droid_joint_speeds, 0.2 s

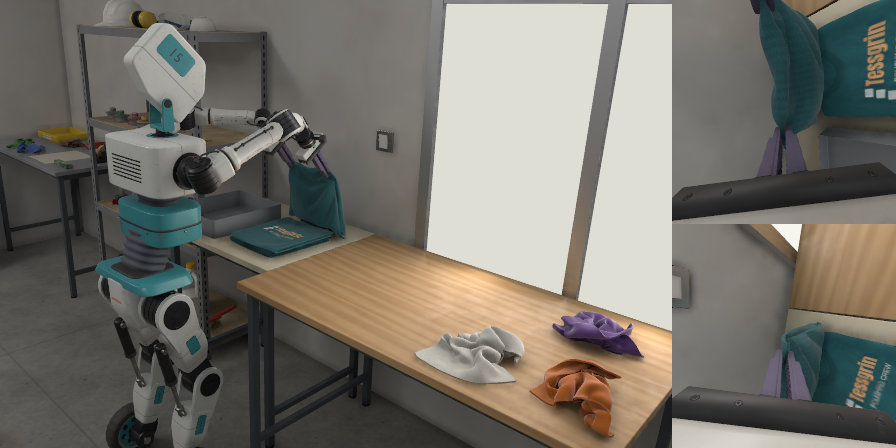R joints 118 14 -125 66 -84 53 144, 720 -130 280, 61 -2 -79, -79 2 -61, 8. L joints 107 11 -105 59 -98 63 -39, 726 73 281, 61 -2 -79, -79 3 -61, 7. Torso joints 377. Base. Camera -1019 -1712 852, 71 62 -32, 67 -75 3

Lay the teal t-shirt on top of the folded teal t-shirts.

[0.00, 0.00, 0.00, 0.00, 0.00, 0.00, 0.00, 0.96, 0.00, 0.00, 0.00, 0.00, 0.00, 0.00, 0.00, 0.96, 0.000, 0.000, 0.000, 0.00]
